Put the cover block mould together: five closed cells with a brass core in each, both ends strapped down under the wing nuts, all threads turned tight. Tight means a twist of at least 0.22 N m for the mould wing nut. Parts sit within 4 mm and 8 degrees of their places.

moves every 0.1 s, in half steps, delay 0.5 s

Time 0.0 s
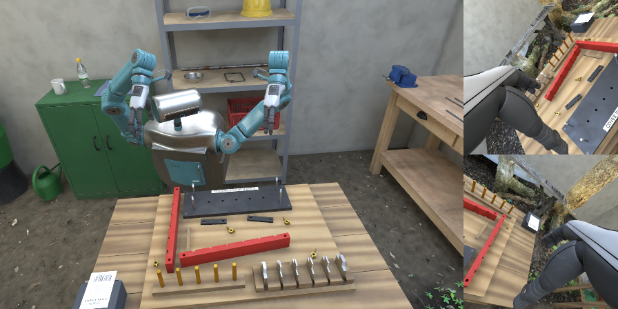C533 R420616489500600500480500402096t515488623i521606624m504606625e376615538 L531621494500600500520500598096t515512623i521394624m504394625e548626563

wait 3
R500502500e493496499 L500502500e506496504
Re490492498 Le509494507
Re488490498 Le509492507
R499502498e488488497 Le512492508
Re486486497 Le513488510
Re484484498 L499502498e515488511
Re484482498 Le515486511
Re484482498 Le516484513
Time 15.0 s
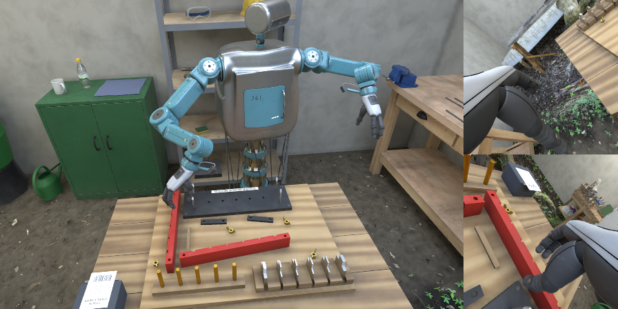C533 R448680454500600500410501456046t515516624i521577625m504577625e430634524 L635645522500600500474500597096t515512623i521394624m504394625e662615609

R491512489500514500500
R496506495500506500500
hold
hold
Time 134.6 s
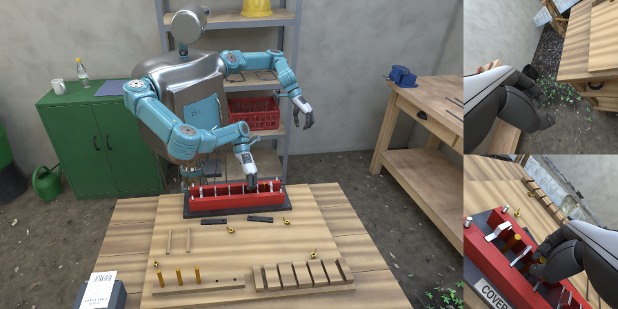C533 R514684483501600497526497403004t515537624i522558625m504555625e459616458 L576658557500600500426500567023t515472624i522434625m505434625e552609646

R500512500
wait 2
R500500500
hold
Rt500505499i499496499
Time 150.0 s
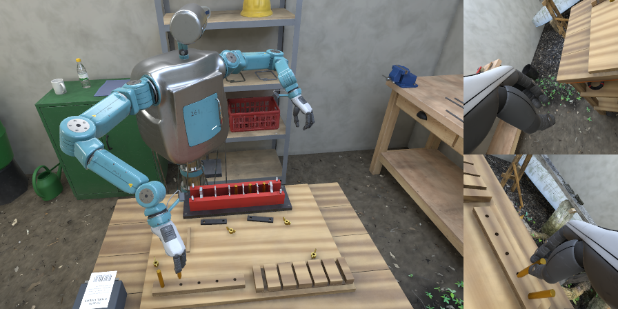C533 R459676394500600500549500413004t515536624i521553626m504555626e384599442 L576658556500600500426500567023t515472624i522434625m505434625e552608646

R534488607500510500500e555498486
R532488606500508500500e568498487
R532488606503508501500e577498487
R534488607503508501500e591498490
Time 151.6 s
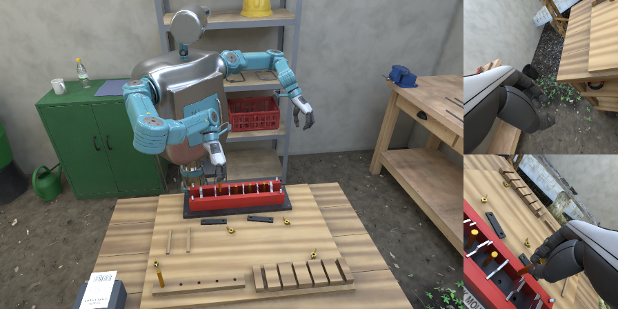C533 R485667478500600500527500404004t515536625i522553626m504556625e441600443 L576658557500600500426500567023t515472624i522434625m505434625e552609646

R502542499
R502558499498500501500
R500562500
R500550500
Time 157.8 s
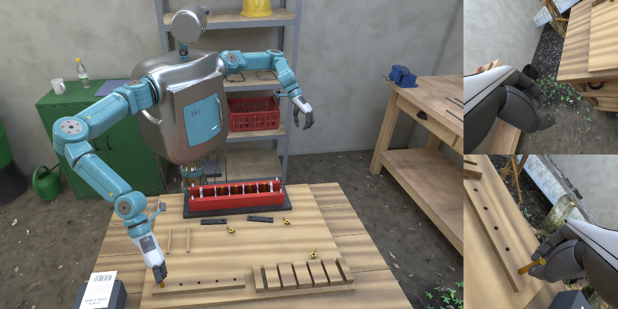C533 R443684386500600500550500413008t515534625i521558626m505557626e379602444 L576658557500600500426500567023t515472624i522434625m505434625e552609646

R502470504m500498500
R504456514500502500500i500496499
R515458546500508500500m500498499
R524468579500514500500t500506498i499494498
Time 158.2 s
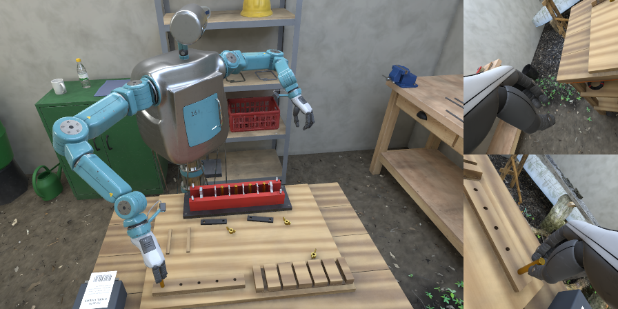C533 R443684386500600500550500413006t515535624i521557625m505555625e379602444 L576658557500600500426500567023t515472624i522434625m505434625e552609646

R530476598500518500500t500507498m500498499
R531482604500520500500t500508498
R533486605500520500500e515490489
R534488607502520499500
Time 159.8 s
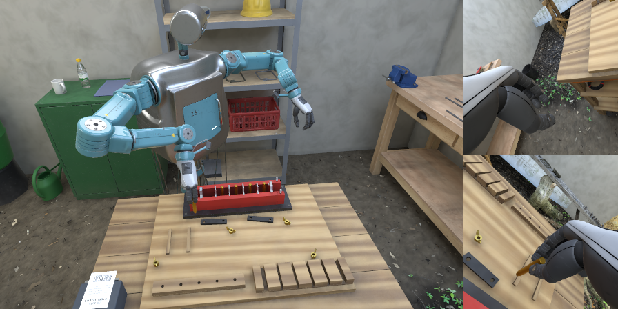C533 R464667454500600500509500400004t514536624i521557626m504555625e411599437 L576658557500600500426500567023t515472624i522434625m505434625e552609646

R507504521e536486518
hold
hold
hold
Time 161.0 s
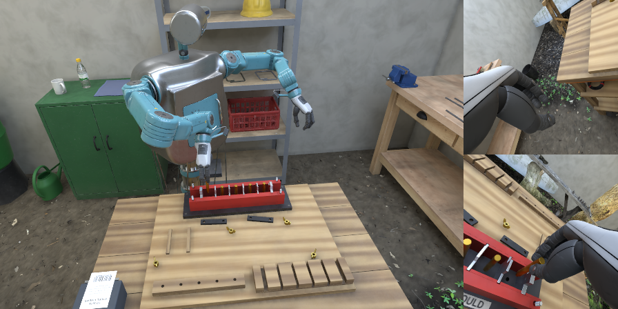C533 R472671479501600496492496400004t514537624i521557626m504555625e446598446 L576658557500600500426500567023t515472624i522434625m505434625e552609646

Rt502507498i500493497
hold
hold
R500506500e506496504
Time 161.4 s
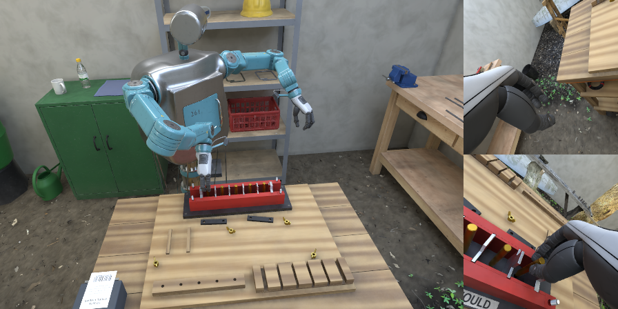C533 R472682479501600495492495400004t514537624i521557626m504555625e448606448 L576658556500600500426500567023t515472624i522434625m505434625e552609646

R500512500e506500504
Re503504503
R500504500
hold
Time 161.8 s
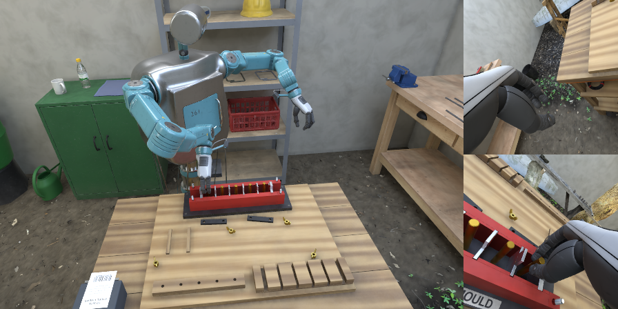C533 R472684479501600495492495400004t515536624i521557625m504555625e448607448 L576658557500600500426500567023t515472624i522434625m505434625e552609646

hold
Rt501505499i499496499m500499500
R500500500t500502500i500499500
Rt500499500i500501500m500501500
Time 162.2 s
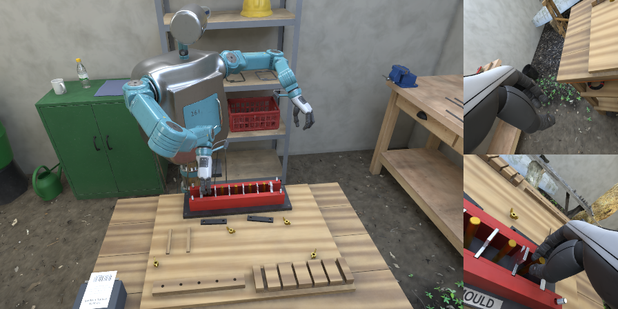C533 R472685479501600495492495400004t515536624i522556625m504554625e449607448 L576658557500600500426500567023t515472624i522434625m505434625e552609646

Rt500499500
Rt500498500i500502500m500502500
R500498500t500498500i500502500m500503500
R500478500t500494500i500506500m500508500
R500454500t501493500i500507500m500510500
R500432500t501495500
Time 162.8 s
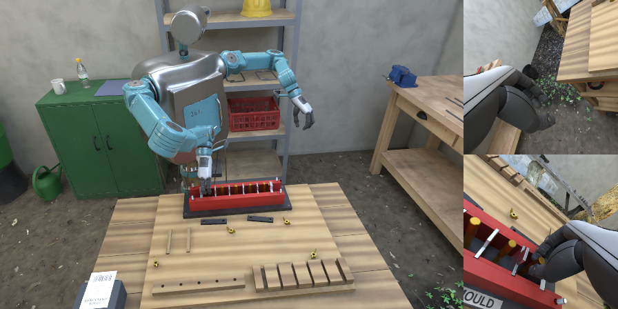C533 R472685479501600495492495400007t514535625i522558625m504555625e449607448 L576658557500600500426500567023t515472624i522434625m505434625e552609646

R499420498e489446494
R500430500e498434501
R500452500e502442504
R500478500e505464507
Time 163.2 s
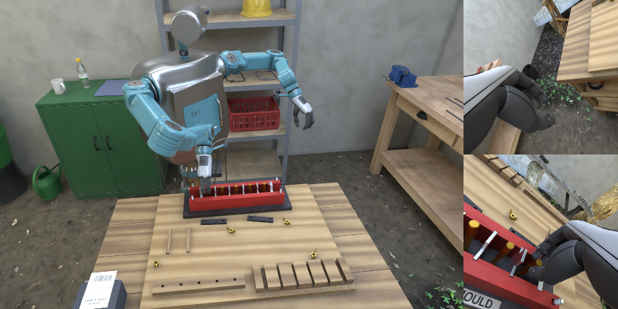C533 R472682479501600495492495400015t514531625i522562625m504560625e449606448 L576658556500600500426500567023t515472624i522434625m505434625e552609646

R500494500e504486505
Re500500500
hold
hold
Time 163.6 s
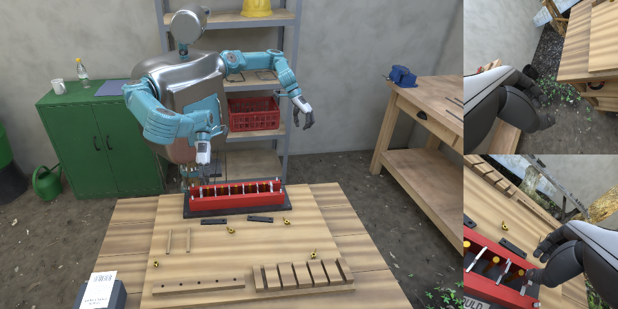C533 R472667479501600495492495400024t515528625i522566625m504566625e447595447 L576658557500600500426500567023t515472624i522434625m505434625e552608646

hold
hold
R520506491t500495500i499505500m500504500
R542514482m500505500
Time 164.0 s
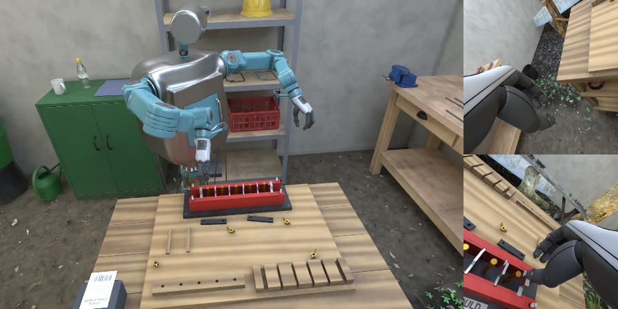C533 R472665479501600495492495400024t515528625i522566625m504566625e447591447 L576658556500600500426500567023t515472624i522434625m505434625e552609646

R566524472502502499500
R583532465503502501500i500502500
R592534461503502501500e523516512
R596536460502502499500e529514516
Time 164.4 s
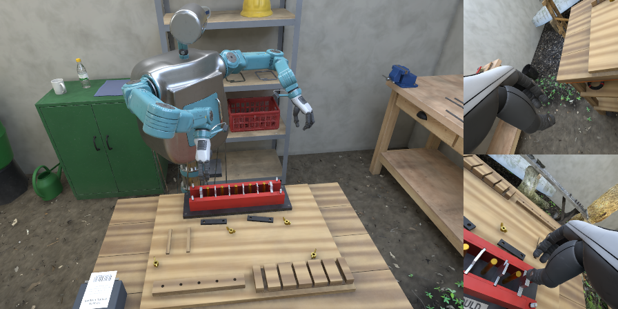C533 R473666478501600495492495400025t515527625i521567625m504567625e447591447 L576658557500600500426500567023t515472624i522434625m505434625e552608646

R598536459504504498500e533518521
R598538459e534526525
R594548460502502499500
R587558464e532562530
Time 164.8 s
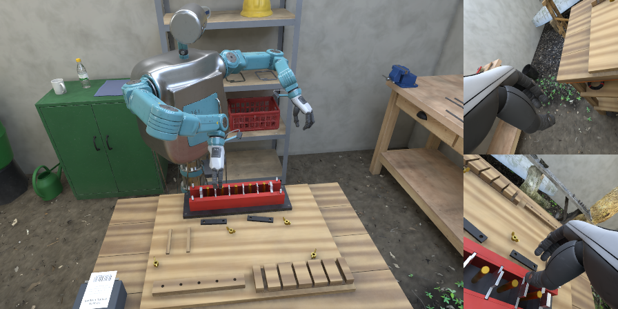C533 R487671472500600496490496401033t515523625i521571625m504571625e449593448 L576658557500600500426500567023t515472624i522434625m505434625e552608646

R574568469501502497500e529570533
R558570473
R539558484501500497500
R519542494
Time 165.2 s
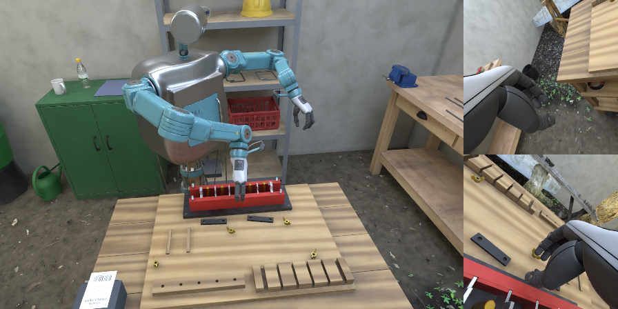C533 R510681462499600498488498401034t515523625i521571625m504571625e459600454 L576658557500600500426500567023t515472624i522434625m505434625e552608646

R506522500
R500508500
R500502500
hold
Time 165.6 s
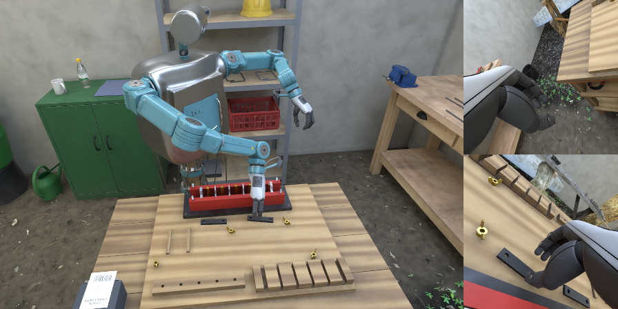C533 R522693457499600499487499401034t515523625i521571625m504571625e464610460 L576658556500600500426500567023t515472624i522434625m505434625e552609646

Rt500504500i500497500m500497500
R500508500t500507500i500495500m500495500
R500516500i500495500m500495500
R498520501t500506500i500495500m500495500
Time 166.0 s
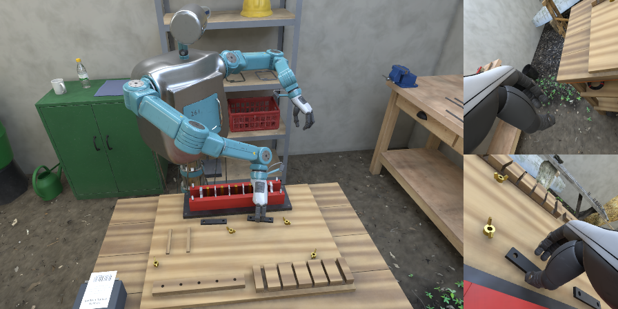C533 R523697457500600500487500401034t515523625i521571625m504571625e465615463 L576658556500600500426500567023t515472624i522434625m505434625e552609646

R498520501t500505500i500495500m500495500
R500512500t500505500i500495500m500495500
Rt500500499m500499500
R500504500503500501500t500505498m500499499
Rt501510497i500496498m500498498
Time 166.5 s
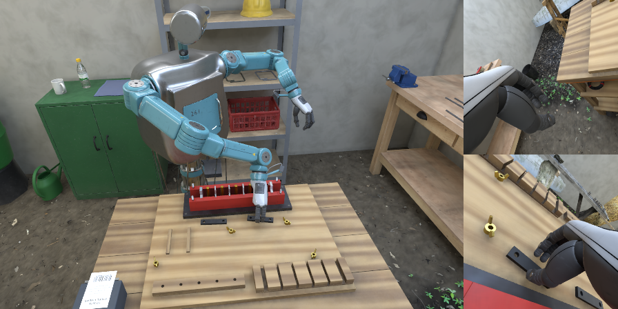C533 R523699457500600500487500401023t515529625i521567625m504566625e465616464 L576658557500600500426500567023t515472624i522434625m505434625e552609646

Rt501513497i500494498m500497499
hold
Rm500496499
R499504498t501510497
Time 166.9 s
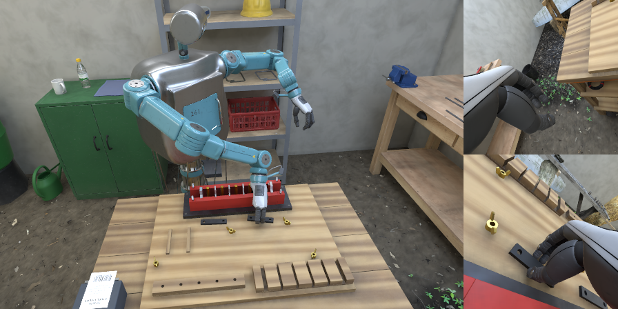C533 R523701457500600499487499401019t515530625i521563626m504563626e465617464 L576658557500600500426500567023t515472624i522434625m505434625e552608646

R497504484i499493498
R496504469
R493502462
R494502466
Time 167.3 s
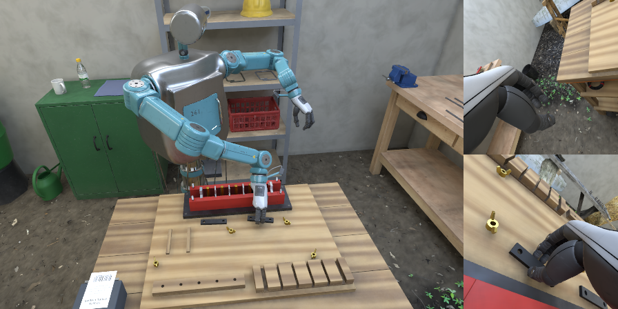C533 R523701457500600500487500401017t515532624i521564626m504564625e465617464 L576658557500600500426500567023t515472624i522434625m505434625e552609646

R497504477
hold
hold
hold
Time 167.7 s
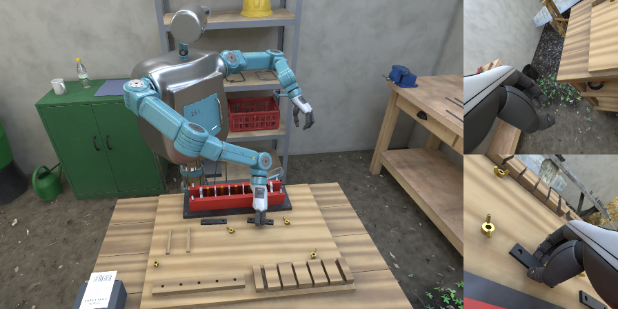C533 R522701452500600501487501401017t515531624i521563625m504563625e464617462 L576658557500600500426500567023t515472624i522434625m505434625e552609646

R499502498t501509498i500496499m500498499
R499500498t500503500i500499500m500499500
Rt500499500i500501500m500501500
Rt500499500i500501500
Rt500498500i500502500m500502500
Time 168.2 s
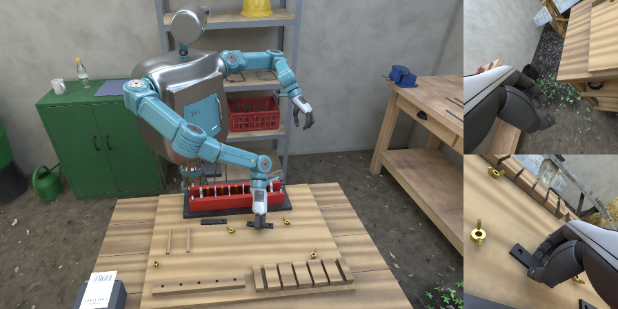C533 R522701450500600501487501401017t515531624i521563625m504563625e463617462 L576658557500600500426500567023t515472624i522434625m505434625e552609646

Rt500498500i500503500m500503500
Rt500494500i500506500m500506500
Rt500494500i500506500m500506500
hold
R500496500
R500480500e502482495
R500464500
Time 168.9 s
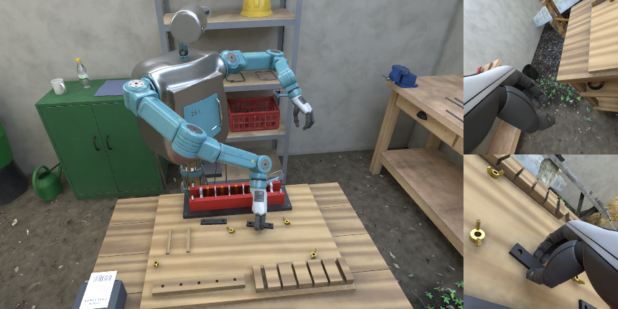C533 R522701449500600501487500401023t515528625i521566626m504566625e463617461 L576658557500600500426500567023t515472624i522434625m505434625e552609646

R500462500
R500468500
R500482500
R500492500
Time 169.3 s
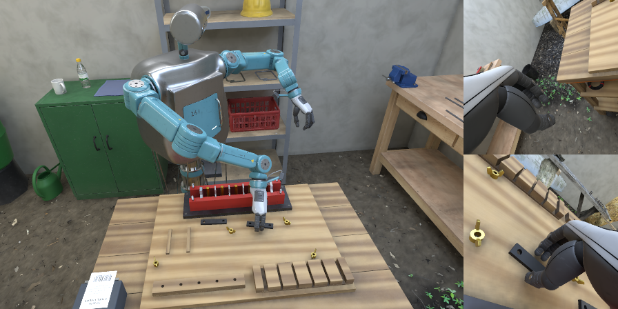C533 R522701449500600500487500401034t515522625i521571626m504571625e463617461 L576658557500600500426500567023t515472624i522434625m505434625e552609646

hold
hold
hold
R500502500t500496500i500505501m500496498
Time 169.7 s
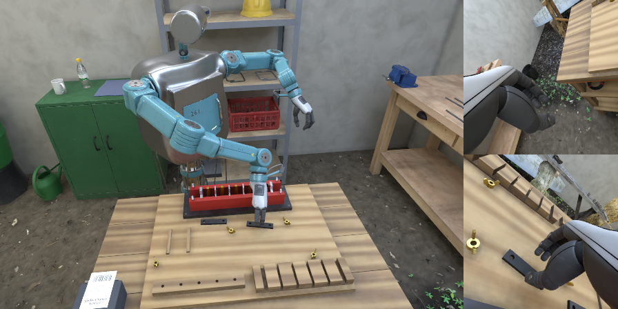C533 R522693449500600500487500401034t515522625i521571626m504571625e462612459 L576658557500600500426500567023t515472624i522434625m505434625e552609646

Rt500486501i498516502m501483487
Rt500474500i496524500m501474468
Rt500471498i495528497m502479458
Rt500478497m501491468
Rm501499483
Rm500499492
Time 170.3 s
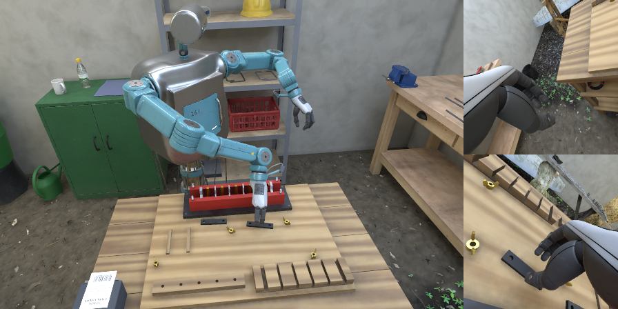C533 R522693449500600500487500401035t515522625i521572626m504570625e462611459 L576658557500600500426500567023t515472624i522434625m505434625e552609646

Rm500499495
R500502500t501503501i500498501
R496518500t501508502i500492502
R493536499497500499500t501511501i500489501
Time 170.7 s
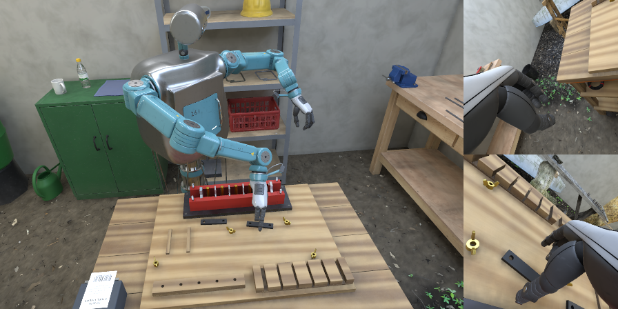C533 R522693449500600500487500401070t515490624i516604624m506544580e462612459 L576658557500600500426500567023t515472624i522434625m505434625e552609646

R494542500t500513500i500488500
R498538501500500500500t500510498i500489494
R500522500t500510492i500488486
R500508500t500512484i500488483
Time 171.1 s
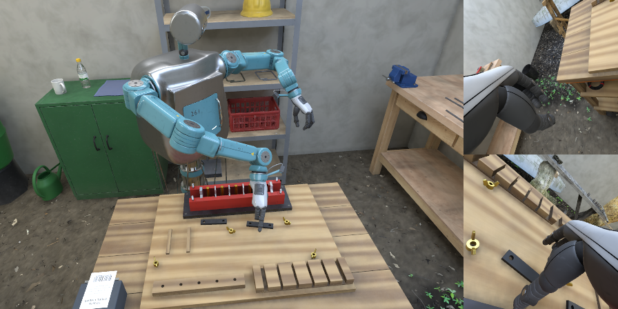C533 R522693449500600500487500401071t515488623i515605624m506543574e462612459 L576658557500600500426500567023t515472624i522434625m505434625e552609646

Rt500510485i500494490
Rt499504491i500497495
Rt499500499i500501500
Rt500502501i501498499m500500499
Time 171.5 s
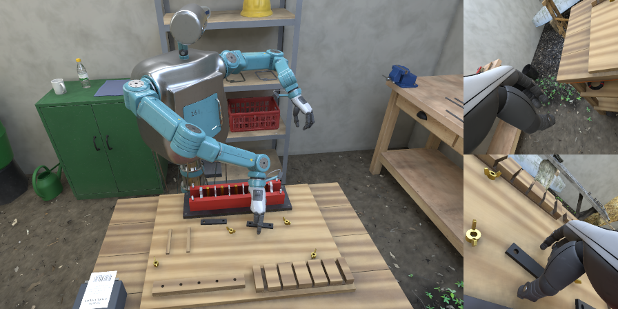C533 R521702449500600500487500401046t516504623i516587622m506543574e462617461 L576658557500600500426500567023t515472624i522434625m505434625e552609646

R499502498t500503498i500499499m501500500
R500510500t501504497i500496499
R500520500500502500500i501495500m500500501
R500524500t501503499i501495500e507510512
